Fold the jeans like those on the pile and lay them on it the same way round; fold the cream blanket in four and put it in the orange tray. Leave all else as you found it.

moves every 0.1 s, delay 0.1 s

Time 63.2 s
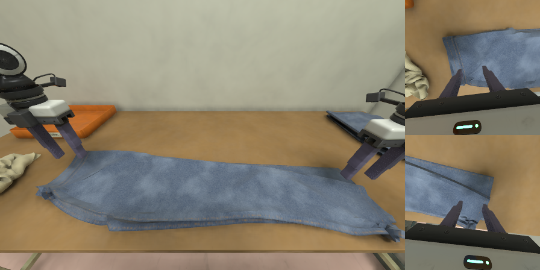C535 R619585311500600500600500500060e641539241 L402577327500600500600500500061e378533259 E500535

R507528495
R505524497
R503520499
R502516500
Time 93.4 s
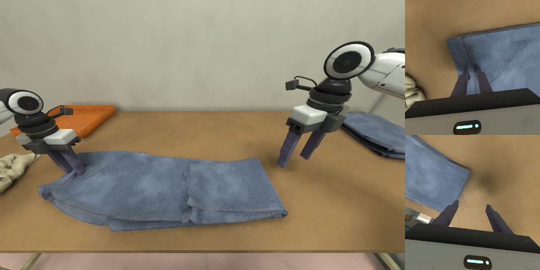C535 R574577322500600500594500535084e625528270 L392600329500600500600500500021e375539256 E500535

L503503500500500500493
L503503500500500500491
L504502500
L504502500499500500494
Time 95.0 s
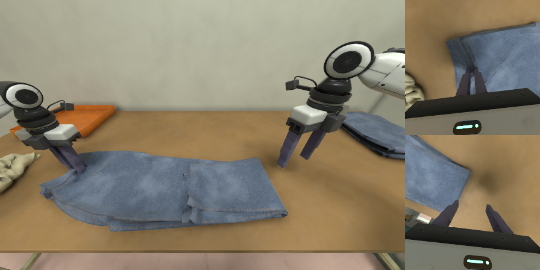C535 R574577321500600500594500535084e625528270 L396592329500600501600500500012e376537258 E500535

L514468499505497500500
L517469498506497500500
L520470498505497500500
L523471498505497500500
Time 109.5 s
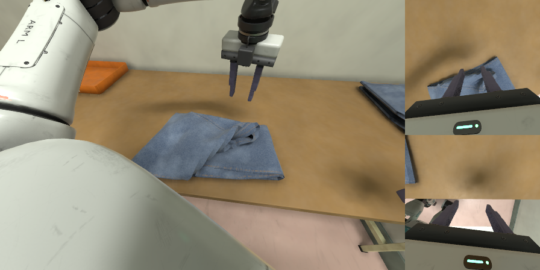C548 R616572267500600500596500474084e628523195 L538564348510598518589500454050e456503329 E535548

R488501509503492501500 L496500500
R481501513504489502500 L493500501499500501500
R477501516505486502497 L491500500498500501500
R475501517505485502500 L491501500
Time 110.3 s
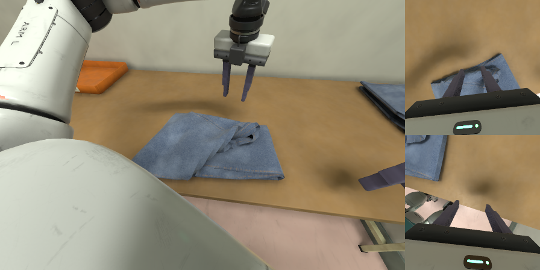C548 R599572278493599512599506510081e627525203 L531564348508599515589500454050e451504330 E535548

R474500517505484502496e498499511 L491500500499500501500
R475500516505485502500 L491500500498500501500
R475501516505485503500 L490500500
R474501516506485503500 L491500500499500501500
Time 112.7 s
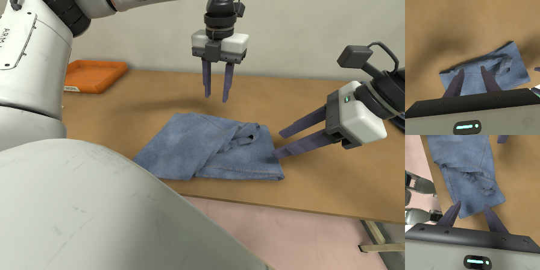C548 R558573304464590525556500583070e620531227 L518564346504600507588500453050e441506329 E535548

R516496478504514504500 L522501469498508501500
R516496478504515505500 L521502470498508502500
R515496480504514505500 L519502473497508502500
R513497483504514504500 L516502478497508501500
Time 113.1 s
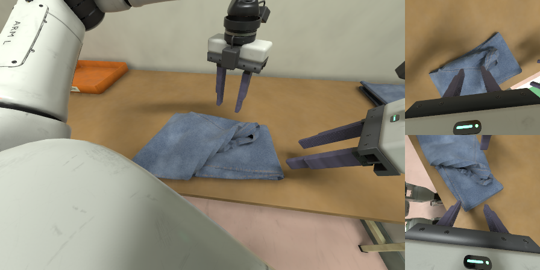C548 R565571294466585539574499567070e627534207 L528564332501600503582501442050e452503329 E535548

R511498486504514504500 L512503483497507501500
R509498488502510503500 L508504489498505501500
R507500490501506502500 L505507494499503501500
R505500491 L503511497
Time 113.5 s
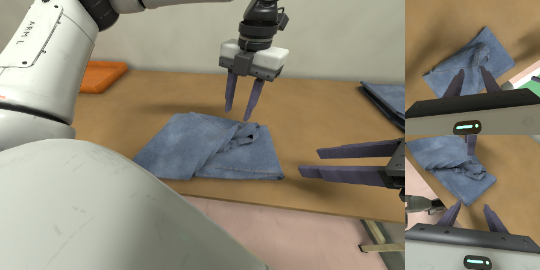C548 R569570289469582548583500555070e629535197 L531566327500600500577500436050e456503329 E535548

R505500491e500496488 L502516497
R504500493e500496491 L502520498
R504500494 L501523499
R503500495 L501524499e500507503
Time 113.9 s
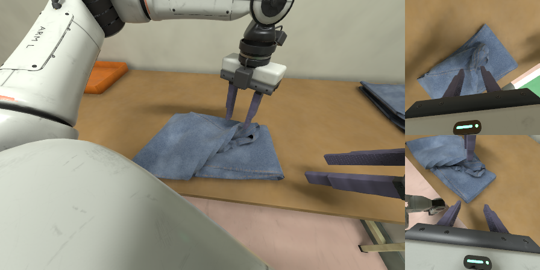C548 R571570285469582548584500554070e629534190 L532575326499600500577501436050e458506331 E535548

R502500497 L501523499e500506503
R501500498 L501519499e499507503
L500514500e500506502
L500507500e499503501
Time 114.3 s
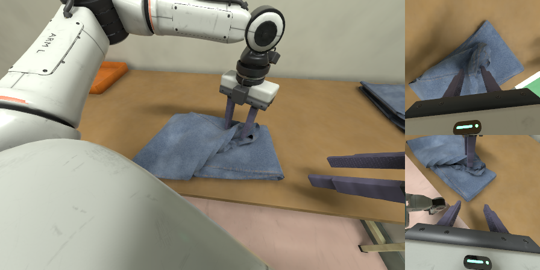C548 R572570284469582548584500554070e629534189 L533583325500600500577500436050e458509332 E535548

Le499500500
hold
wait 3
L500500501
hold
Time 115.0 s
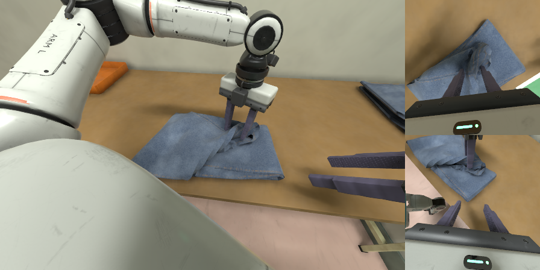C548 R572570284469582548584500554070e629534189 L533584325500600500577500436050e458509332 E535548

hold
hold
hold
L500501500500500500490
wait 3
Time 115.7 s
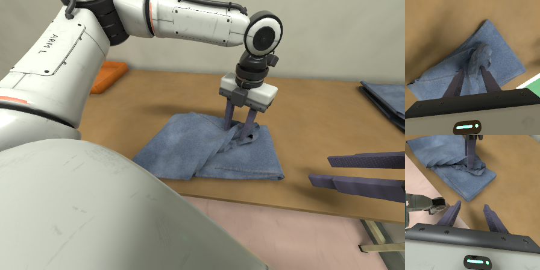C548 R572570284469582548584500554070e629534189 L533584326500600500577500436050e458509332 E535548

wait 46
L500500500500500500490
hold
hold
hold
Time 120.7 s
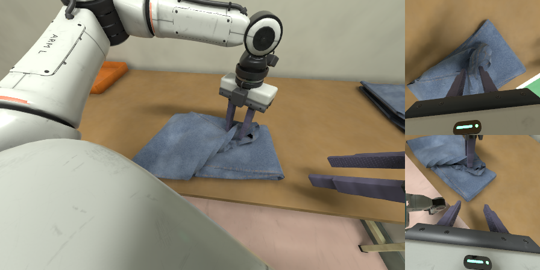C548 R572570284469582548584500554070e629534189 L533584326500600500577500436038e458509332 E535548

hold
L500500500500500500497
hold
hold
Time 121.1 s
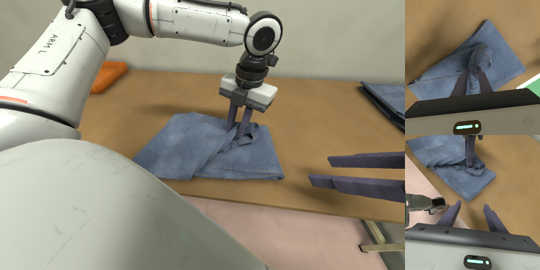C548 R572570284469582548584500554070e629534189 L533584326500600500577500436028e458509332 E535548

L500500500499500500492
hold
hold
hold
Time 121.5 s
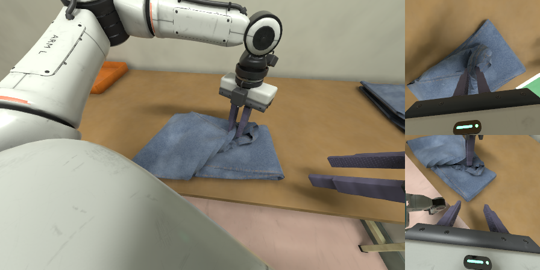C548 R572570284469582548584500554070e629534189 L533584326500600499577500436020e458510332 E535548

L500500500501500500490
hold
hold
hold
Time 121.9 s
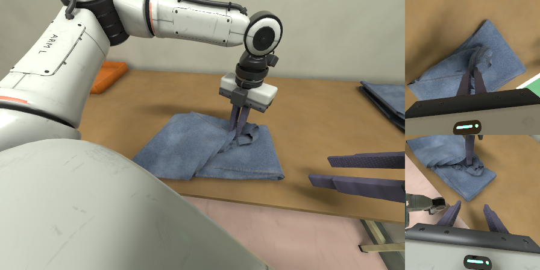C548 R572570284469582548584500554070e629534189 L533584326500600500577500436010e458509332 E535548

L500500500500500499495
L500500500500500499495
hold
hold
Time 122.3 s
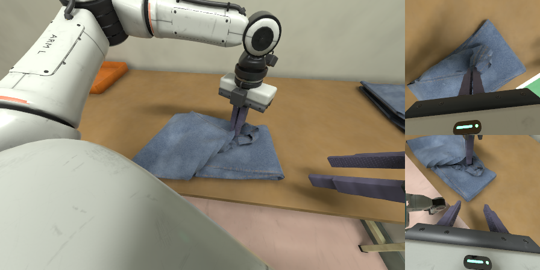C548 R572570284469582548584500554070e629534189 L533584326500600500577500436004e458509332 E535548

hold
L500500500499500500490
hold
hold
hold
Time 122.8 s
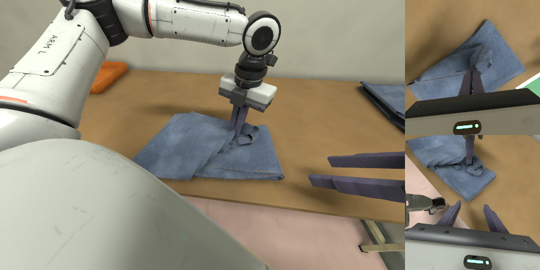C548 R572570284469582548584500554070e629534189 L533584326500600499577499436004e458510332 E535548

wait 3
L499493503502499499500
L498484506503498498500
L496476510504497498500
L495473512504497497500
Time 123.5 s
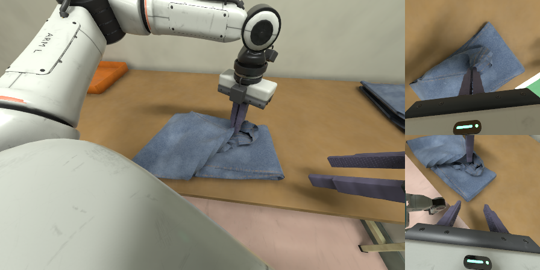C548 R572570284469582548584500554070e629534189 L532579327502600503578500437004e455507331 E535548

L494471513505496496500
L492471514505496496500e484487494
L491471515505496497500
L490472515505495497500
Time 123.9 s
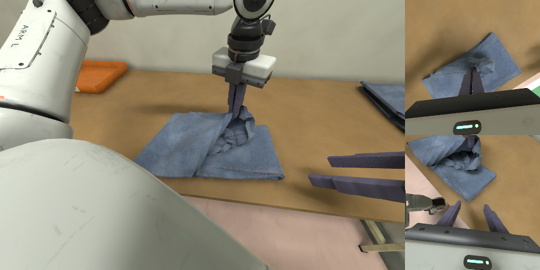C548 R572570284469582548584500554070e629534189 L529567333508599510581500442003e448503329 E535548

L489473516506495497500
L487474517506495497500
L485474518506494497500
L484474517506494497500
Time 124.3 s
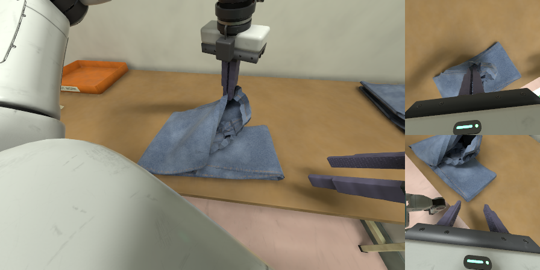C548 R572570284469582548584500554070e629534189 L523555341511598519585500448003e441500327 E535548

L483475517506494497500
L483476516506494497500e482495492
L481477515506494497500e482495492
R500500500 L480476513506494497500e482497493
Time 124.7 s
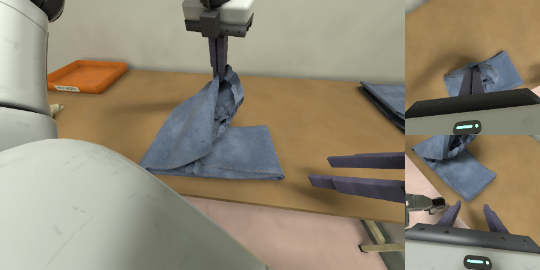C548 R572570284469582548584500554070e629534189 L516544348514595528590500456003e433499324 E535548

L479477513507494497500e482499493
L477479512507493498500e482500493
L477481511506493498500e483501493
L479483509505494498500e485501494
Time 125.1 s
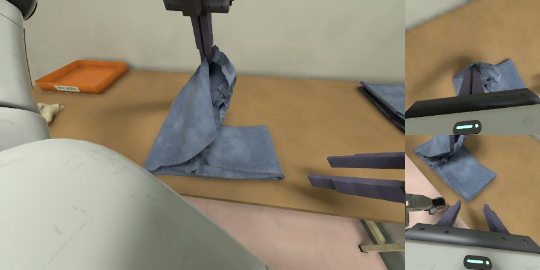C548 R572570284469582548584500554070e629534189 L506535353515591539594500465003e425499321 E535548

L483488507504496499500
L488491504504497499500
L494495502
hold
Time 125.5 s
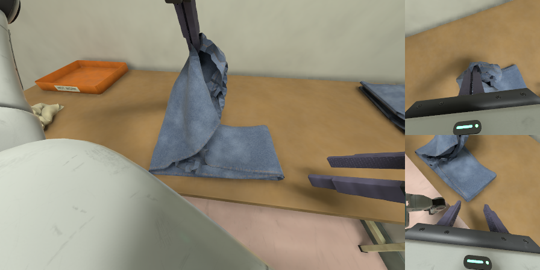C548 R572570284469582548584500554070e629534189 L500531356514589544595500470003e421500320 E535548

hold
hold
hold
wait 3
R494495507501497501503
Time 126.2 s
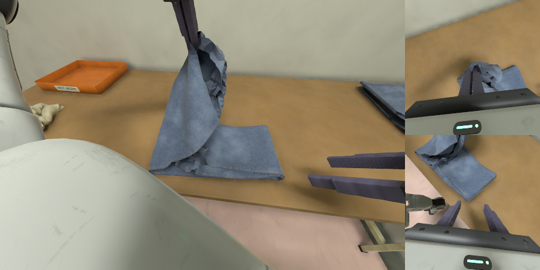C548 R572570284469582548584500554070e629534189 L500530356514588545595500470003e421500320 E535548

R488490516501493502508
R483486524502490502500
R480482529503487502505
R478479531503486503500
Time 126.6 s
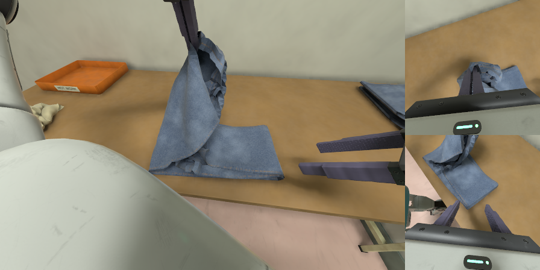C548 R565564293460580545575501566083e628534201 L500530356514588545595500470003e421500320 E535548

R477479532503486504505
R477480531503487503500
R478480531503487503506
R478480531503486503500
